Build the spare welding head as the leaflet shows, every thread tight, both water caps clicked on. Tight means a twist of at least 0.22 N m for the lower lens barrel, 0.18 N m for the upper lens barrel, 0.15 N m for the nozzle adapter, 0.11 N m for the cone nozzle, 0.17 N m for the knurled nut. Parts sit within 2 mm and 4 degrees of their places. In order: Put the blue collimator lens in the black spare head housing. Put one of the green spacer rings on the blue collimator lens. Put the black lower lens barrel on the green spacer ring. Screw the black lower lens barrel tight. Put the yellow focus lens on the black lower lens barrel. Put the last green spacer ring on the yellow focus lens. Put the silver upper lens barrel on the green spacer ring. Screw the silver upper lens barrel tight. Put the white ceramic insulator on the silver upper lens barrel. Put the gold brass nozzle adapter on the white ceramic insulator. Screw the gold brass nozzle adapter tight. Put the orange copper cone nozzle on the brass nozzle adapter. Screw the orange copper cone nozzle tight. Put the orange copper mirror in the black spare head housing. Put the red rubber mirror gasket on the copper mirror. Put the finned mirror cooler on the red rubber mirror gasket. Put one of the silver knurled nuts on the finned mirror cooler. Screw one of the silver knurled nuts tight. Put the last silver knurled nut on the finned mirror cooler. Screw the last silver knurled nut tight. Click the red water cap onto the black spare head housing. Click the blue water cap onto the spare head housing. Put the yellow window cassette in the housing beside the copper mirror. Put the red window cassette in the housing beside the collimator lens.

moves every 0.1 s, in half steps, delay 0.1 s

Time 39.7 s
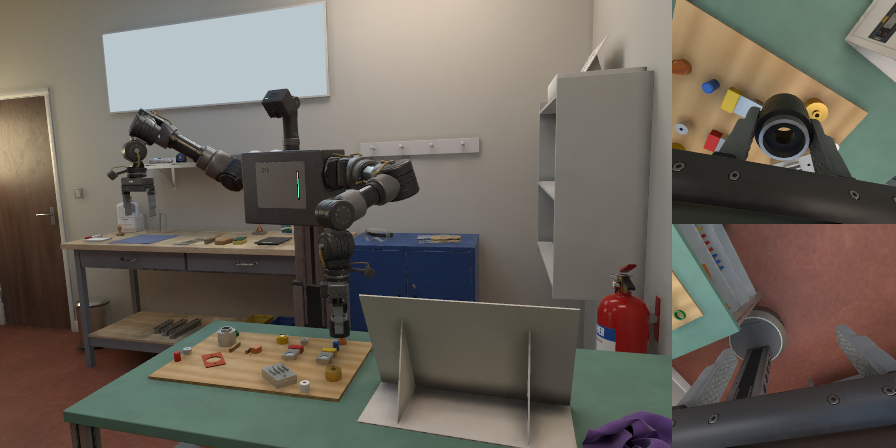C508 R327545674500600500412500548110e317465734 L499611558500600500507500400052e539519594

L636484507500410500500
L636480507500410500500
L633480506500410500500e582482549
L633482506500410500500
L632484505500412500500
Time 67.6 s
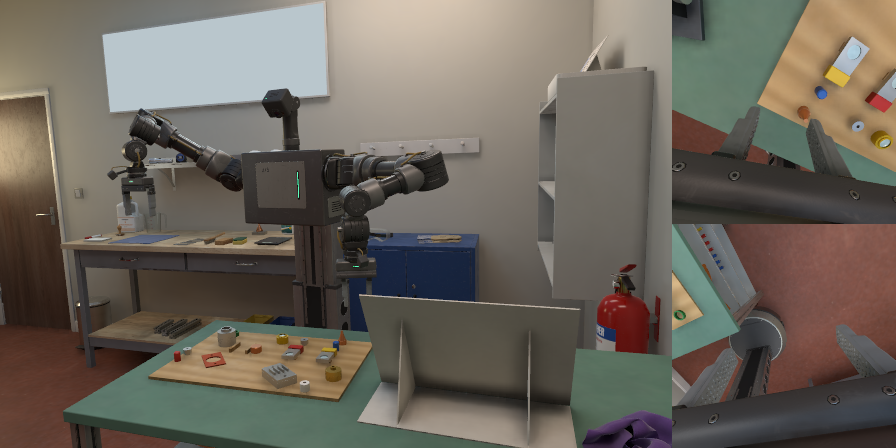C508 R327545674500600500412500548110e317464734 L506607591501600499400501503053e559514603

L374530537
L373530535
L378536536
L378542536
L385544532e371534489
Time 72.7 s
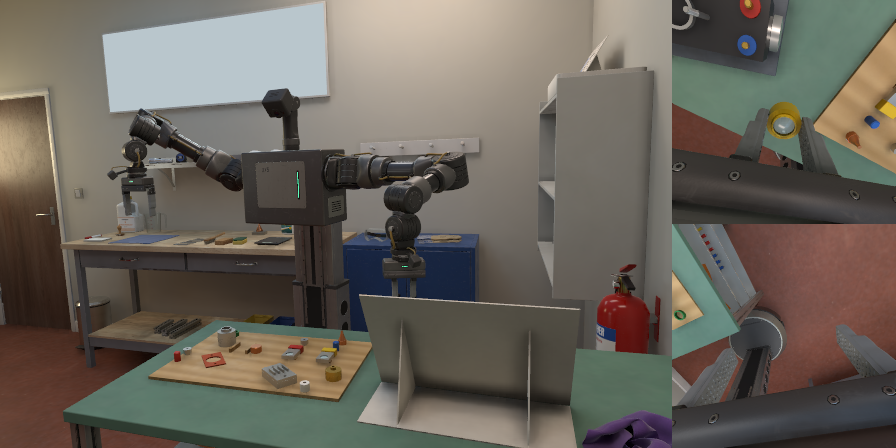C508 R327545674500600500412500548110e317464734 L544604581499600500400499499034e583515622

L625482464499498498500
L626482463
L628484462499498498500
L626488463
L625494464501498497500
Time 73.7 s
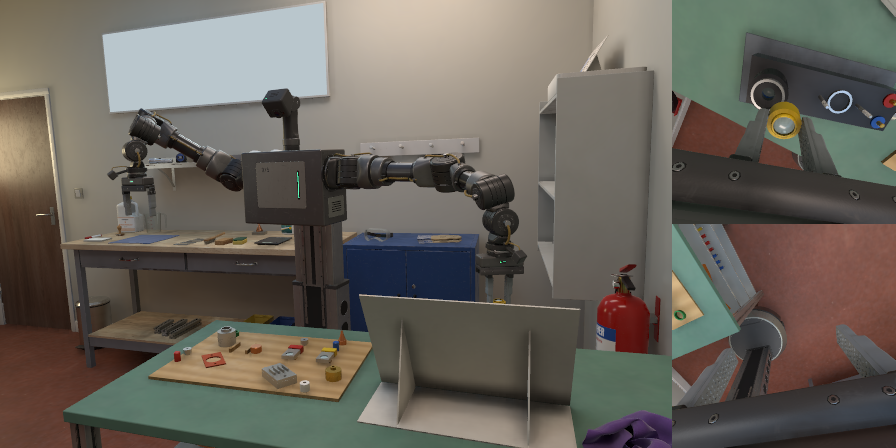C508 R327545674500600500412500548110e317465734 L602601565499600501400499496034e579516618

L510518493
L503508498
hold
hold
hold
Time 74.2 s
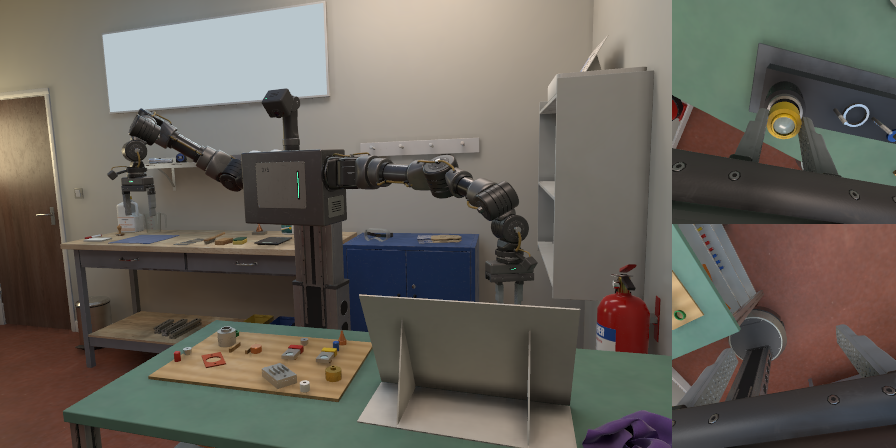C508 R327545674500600500412500548110e317464734 L606605563500600500400500496034e575519615

hold
L500504500
L498508501
L498508501
L500506500
L500504500
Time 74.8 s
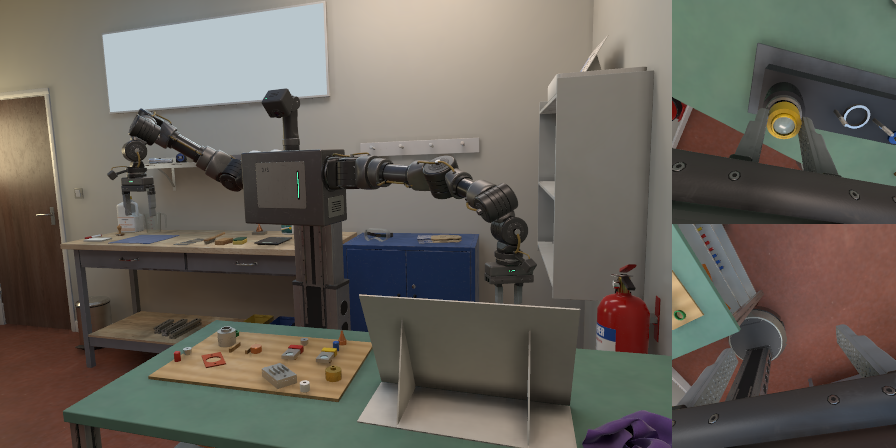C508 R327545674500600500412500548110e317464734 L606606563500600500400500496034e575519615

L500504500
L500510500
L500514500
L500512500
hold
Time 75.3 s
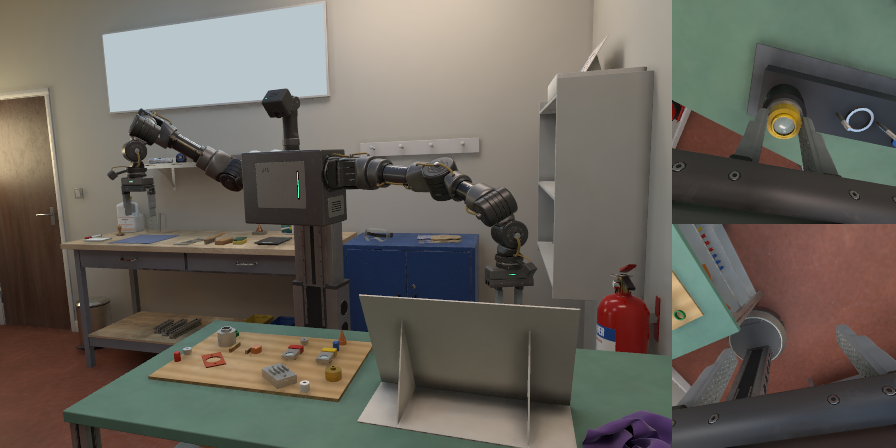C508 R327545674500600500412500548110e317464734 L606609563500600500400500496034e574521614

hold
hold
L500502500500500500512
hold
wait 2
L500496500
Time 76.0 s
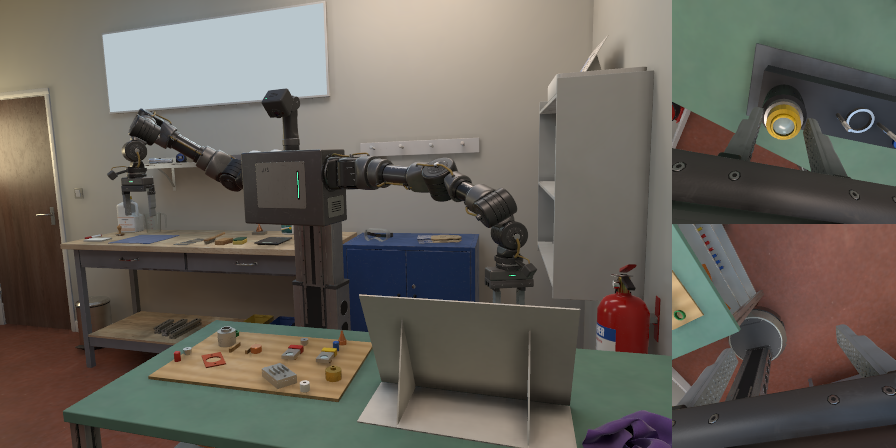C508 R327545674500600500412500548110e317465734 L606609563500600500400500496046e574521614

L501482502
L497466502
L481454508
L457452514
L424462526501500502500
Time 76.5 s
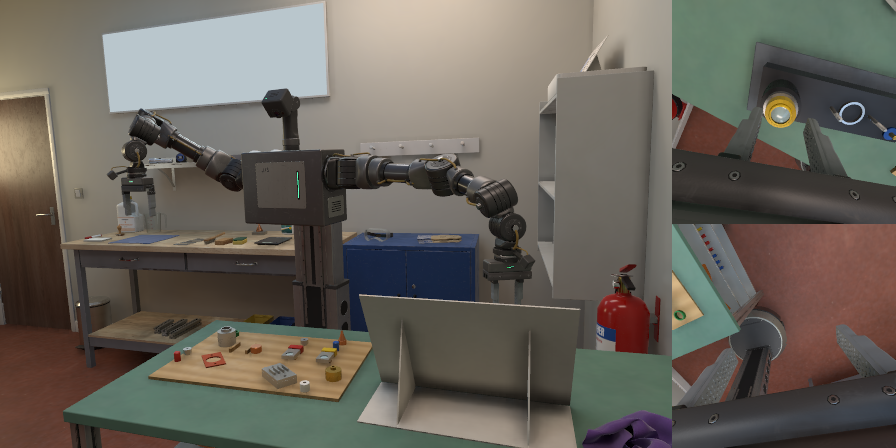C508 R327545674500600500412500548110e317464734 L604603563500600500400500496046e577518616

L396476534
L379488538
L373494540
L371502541500498500500
L371506544
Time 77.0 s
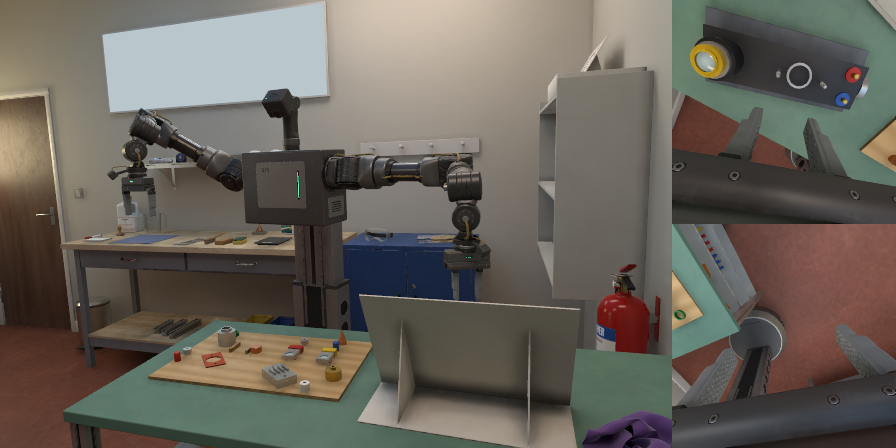C508 R327545674500600500412500548110e317464734 L578598572501600499400501496046e588516629

L371510544
L371512544
L371514541
L370514542e464488456
L370516542e453484447
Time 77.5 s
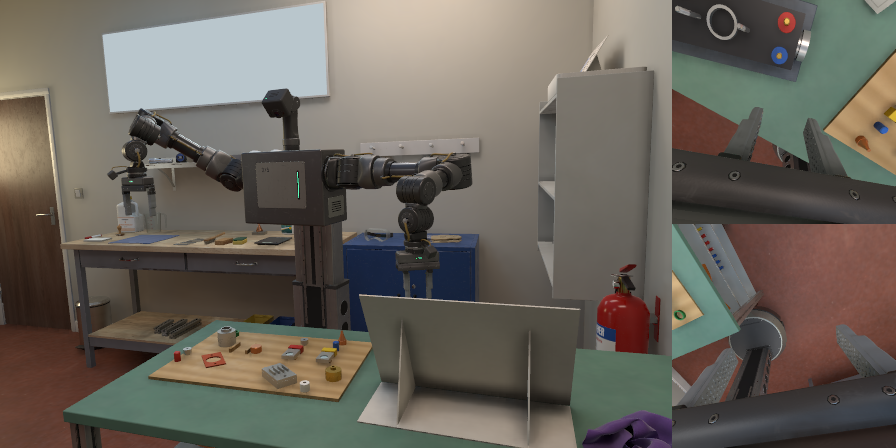C508 R327545674500600500412500548110e317464734 L547600582501600498400501495046e586516626

L371516544504498502503e442484437
L371518544e434490431
L373518542e420494428
L373518542e411496426
L374518544e395500427
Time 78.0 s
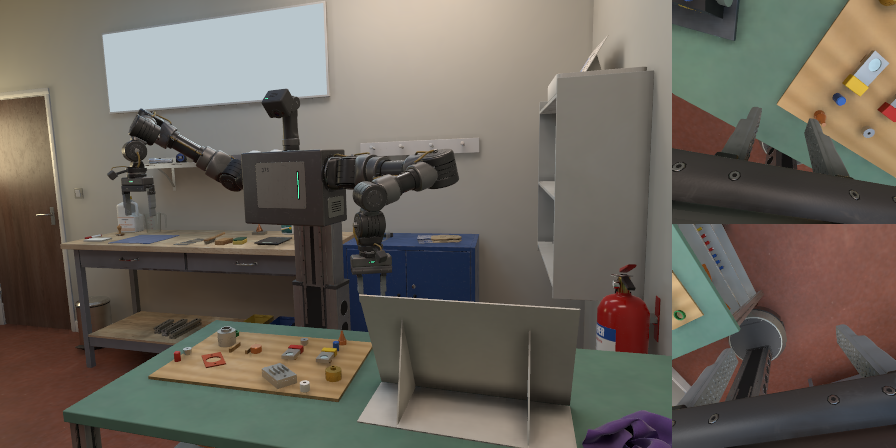C508 R327545674500600500412500548110e317465734 L516604592500600499400500494049e571513611

L373518542e388498430
L373520542
L374520541
L376520540500498500500
L377520542
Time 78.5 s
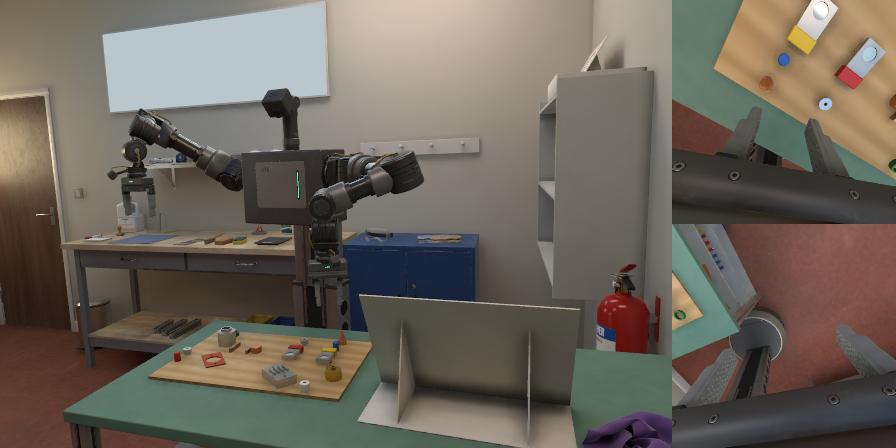C508 R327545674500600500412500548110e317464734 L486608602500600500400500494049e543514595

L374520541e354516474
L376522540e359514485
L374522541
L376524540
L376524540
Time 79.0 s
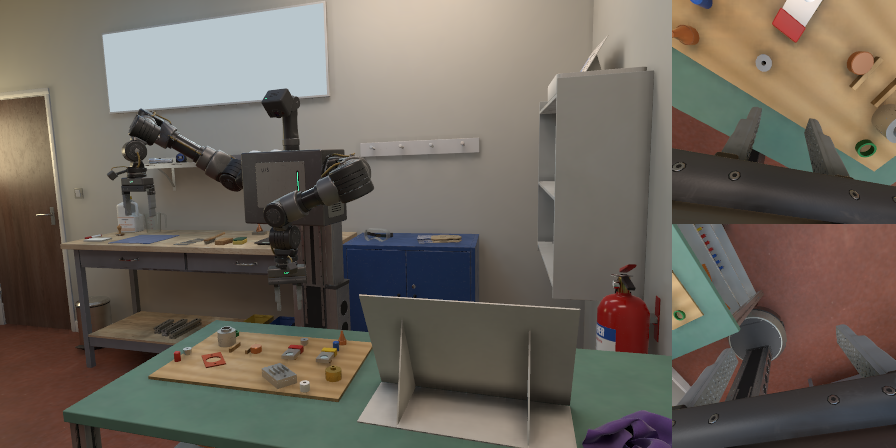C508 R327545674500600500412500548110e317464734 L455614612501600500400501493049e508518589

L378528539
L378532539
L382536539499498503500
L388538537e394530545
L404542532
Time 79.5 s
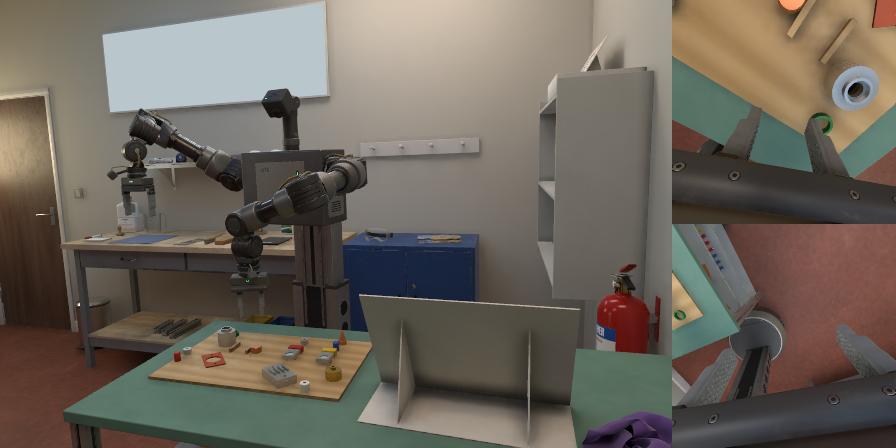C508 R327545674500600500412500548110e317464734 L425622621500600500400500493049e477526596

L423544524
L452540514
L476532506
L493520500
hold
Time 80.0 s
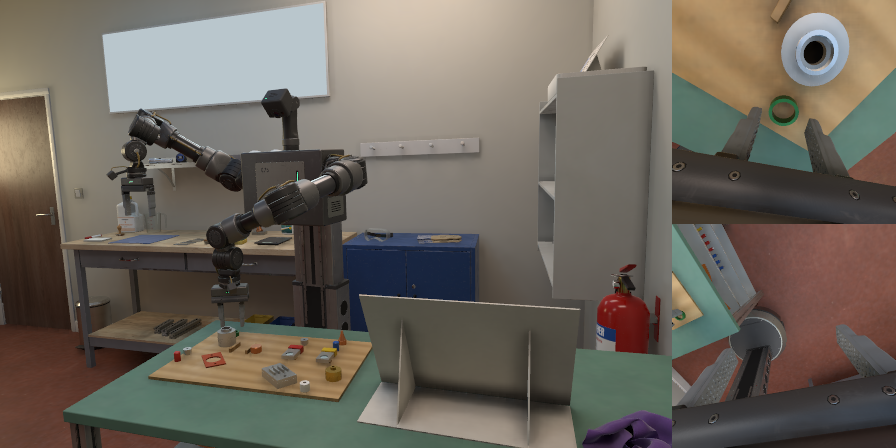C508 R327545674500600500412500548110e317464734 L411631626500600500400500493049e461533605

hold
hold
hold
L500510500
L503522501
L503528501
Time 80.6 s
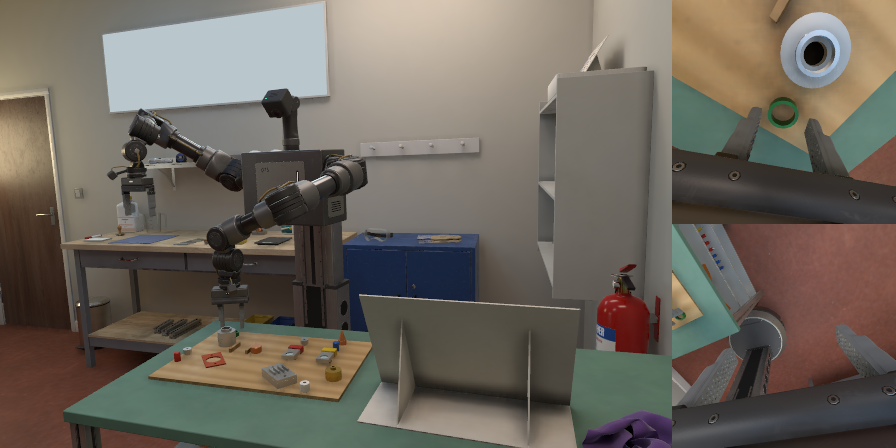C508 R327545674500600500412500548110e317464734 L411632626500600500400500493049e461534605

L502526499
L500516500
hold
hold
L500500500500500500460
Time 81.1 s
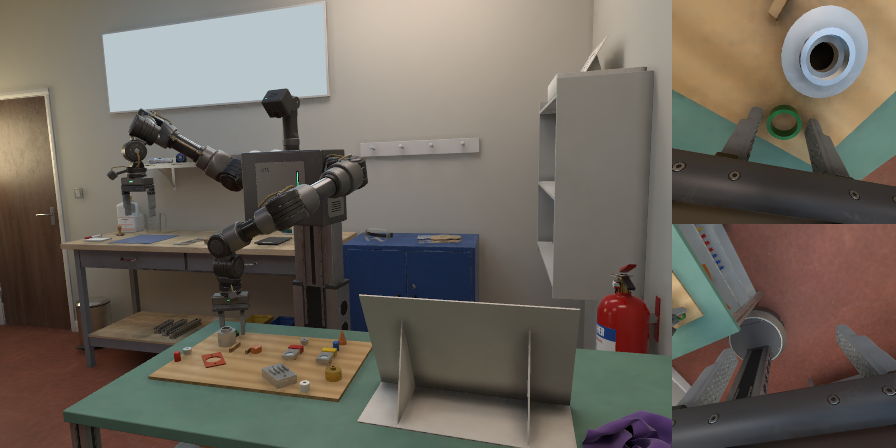C508 R327545674500600500412500548110e317464734 L411637626500600500400500493049e461538606

L500500500500500500460
L500500500500500500460
L501500502500500500460
hold
hold
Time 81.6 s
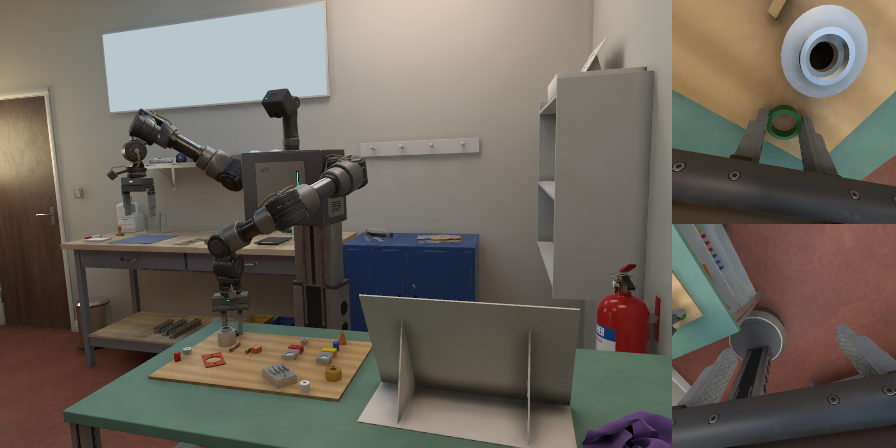C508 R327545674500600500412500548110e317464734 L411637626500600500400500493034e461538606

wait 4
L514490496
L533480488
L562472478
L589470471
L610468464e600468449
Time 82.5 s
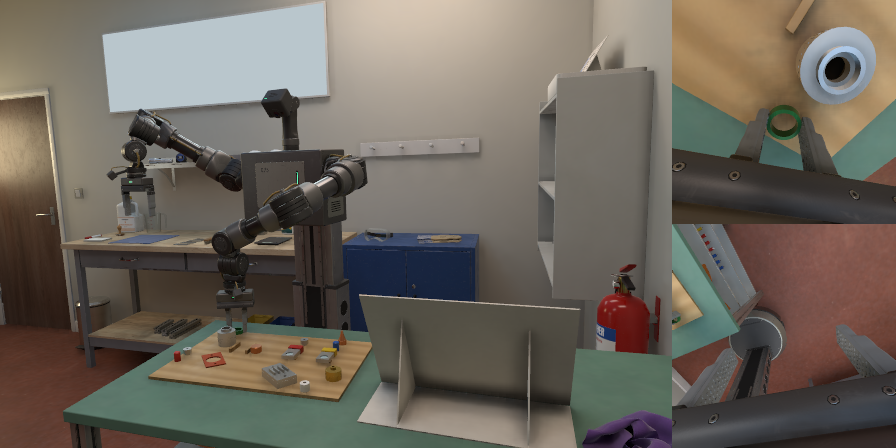C508 R327545674500600500412500548110e317464734 L417634624500600500400500493034e466536602

L621468462e610464452
L625468461
L625470461501498497500
L626468459
L624470460
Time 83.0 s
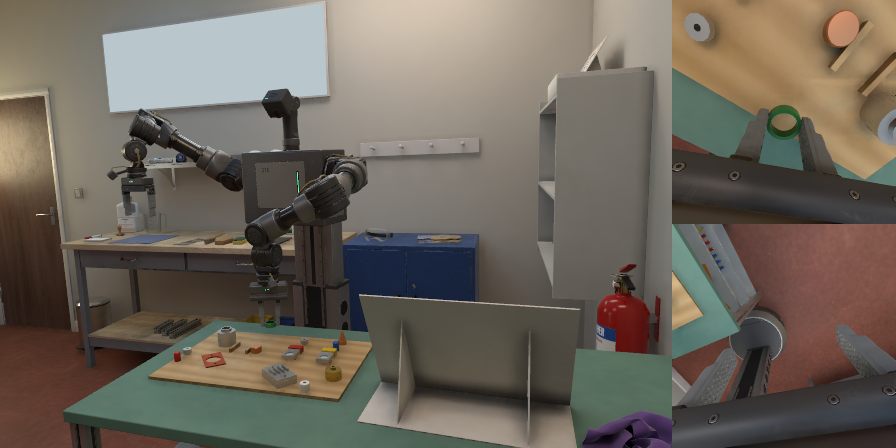C508 R327545674500600500412500548110e317465734 L445626615499600500400499492034e494528591

L625472461e634464494
L627472460
L624472460500498500500
L624472460
L622472461
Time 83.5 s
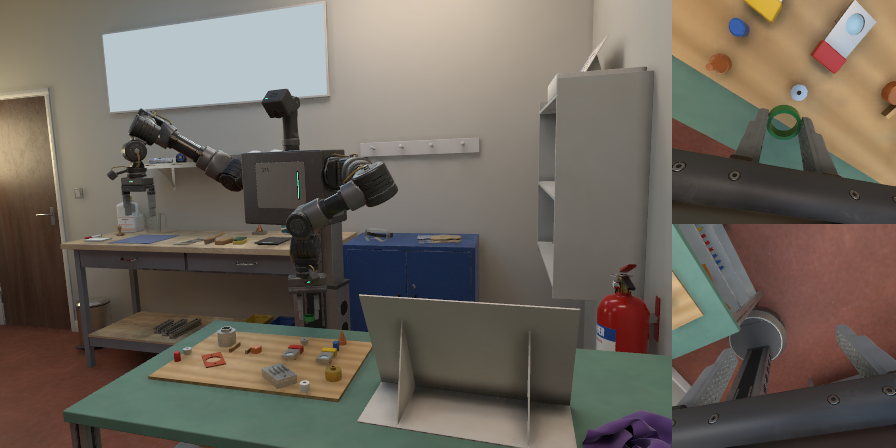C508 R327545674500600500412500548110e317465734 L476619605500600500400500491034e527520591

L624472462
L627472460e626476558
L625474461e615482563
L624472460500498500500e607484569
L624474460
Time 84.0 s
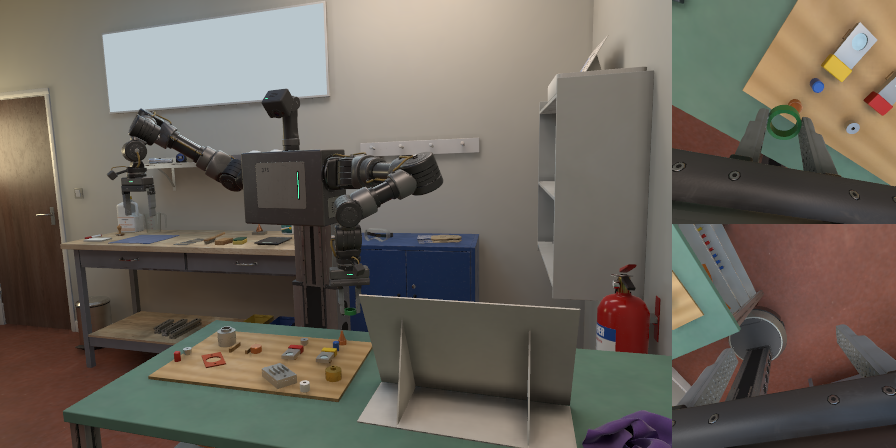C508 R327545674500600500412500548110e317465734 L506612595500600500400500491034e560515603

L624474460
L624476460
L626474459499498498500
L626476459
L625476461
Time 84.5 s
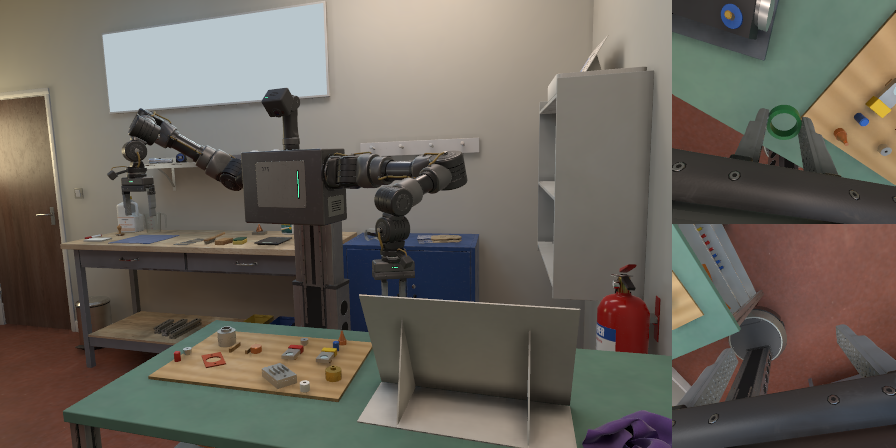C508 R327545674500600500412500548110e317464734 L537606585499600500401499490034e581515620

L624478460
L626478459
L627482458
L626484459501498497500
L625486457
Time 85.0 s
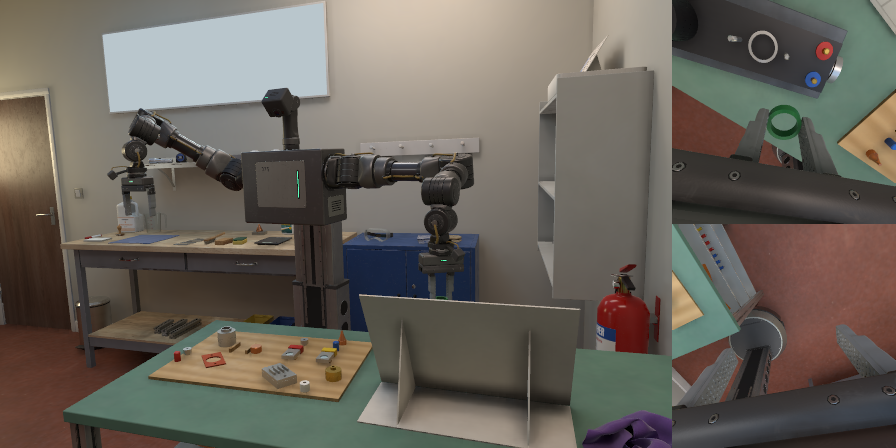C508 R327545674500600500412500548110e317464734 L568600575499600500401499489034e588516630

L625490457
L620496457499500498500
L607506463
L589514468e444502436
L560520478
